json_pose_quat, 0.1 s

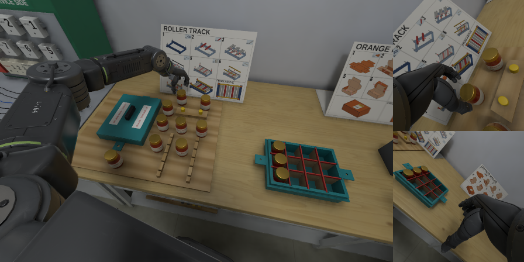R 356 -422 243, 0 0 -100, 97 25 0, 81, tips 13 -10 103, 18 89 104, 3 90 105, -11 90 102, -24 88 86. L 663 334 98, 0 0 -100, -95 31 0, 58, tips 13 -4 105, 20 -75 105, 5 -75 105, -9 -34 55, -18 -32 50. Base. Head 23 52. Camera 122 29 584, 56 24 -79, 39 -92 0
{"right": {"position": [0.356, -0.422, 0.243], "rotation": [0.001, 0.610, 0.792, 0.000], "gripper": 0.081, "thumb": [0.013, -0.010, 0.103], "index": [0.018, 0.089, 0.104], "middle": [0.003, 0.090, 0.105], "ring": [-0.011, 0.090, 0.102], "little": [-0.024, 0.088, 0.086]}, "left": {"position": [0.663, 0.334, 0.098], "rotation": [0.000, -0.589, 0.808, -0.001], "gripper": 0.058, "thumb": [0.013, -0.004, 0.105], "index": [0.020, -0.075, 0.105], "middle": [0.005, -0.075, 0.105], "ring": [-0.009, -0.034, 0.055], "little": [-0.018, -0.032, 0.050]}, "base": [0.000, 0.000, 0.000], "head": [0.399, 0.909]}

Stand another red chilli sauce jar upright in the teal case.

{"left": {"position": [0.663, 0.333, 0.098], "rotation": [0.001, -0.589, 0.808, -0.001], "index": [0.020, -0.074, 0.105], "middle": [0.005, -0.076, 0.105], "little": [-0.017, -0.032, 0.049]}}
